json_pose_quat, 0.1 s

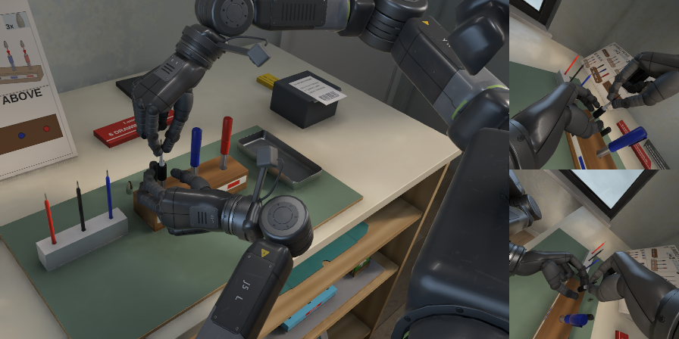R 526 -44 946, 2 6 -100, 27 96 6, 0, tips 15 40 124, 16 56 125, 6 44 67, -10 41 59, -22 41 54. L 520 -42 891, 85 -49 -21, -50 -87 0, 25, tips 14 -27 125, 23 -66 125, 6 -67 125, -10 -40 66, -21 -39 60. Base. Camera 136 432 1376, 35 -72 -60, -85 -51 12
{"right": {"position": [0.526, -0.044, 0.946], "rotation": [0.005, 0.137, 0.990, 0.030], "gripper": 0.000, "thumb": [0.015, 0.040, 0.124], "index": [0.016, 0.056, 0.125], "middle": [0.006, 0.044, 0.067], "ring": [-0.010, 0.041, 0.059], "little": [-0.022, 0.041, 0.054]}, "left": {"position": [0.520, -0.042, 0.891], "rotation": [0.161, 0.751, -0.201, 0.608], "gripper": 0.025, "thumb": [0.014, -0.027, 0.125], "index": [0.023, -0.066, 0.125], "middle": [0.006, -0.067, 0.125], "ring": [-0.010, -0.040, 0.066], "little": [-0.021, -0.039, 0.060]}, "base": [0.000, 0.000, 0.000]}

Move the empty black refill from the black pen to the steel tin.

{"right": {"position": [0.526, -0.044, 0.985], "rotation": [0.005, 0.136, 0.990, 0.029], "thumb": [0.016, 0.045, 0.122], "index": [0.017, 0.050, 0.124], "little": [-0.021, 0.040, 0.055]}, "left": {"position": [0.520, -0.041, 0.891], "thumb": [0.015, -0.026, 0.125]}}
